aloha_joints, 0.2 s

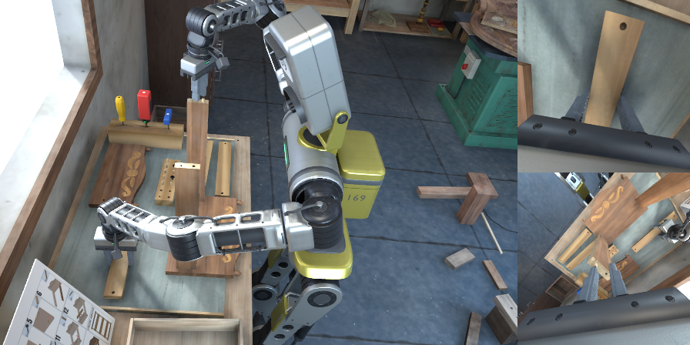R joints 151 48 -119 109 -48 97 85, 344 -211 459, 0 0 -100, 52 85 0, 20. L joints 75 3 -106 44 -88 68 -47, 545 52 38, 0 0 -100, 100 1 0, 49. Torso joints 465. Base. Camera 282 883 1166, -9 -74 -67, -99 2 11
[1.310, 0.049, -1.856, 0.761, -1.541, 1.184, -0.812, 0.45, 2.634, 0.833, -2.075, 1.906, -0.842, 1.688, 1.481, 0.18, 0.465, 0.000, 0.000, 0.000]

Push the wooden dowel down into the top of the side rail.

[1.358, 0.171, -1.874, 0.997, -1.566, 1.178, -0.494, 0.36, 2.634, 0.833, -2.075, 1.906, -0.842, 1.688, 1.482, 0.18, 0.465, 0.000, 0.000, 0.000]
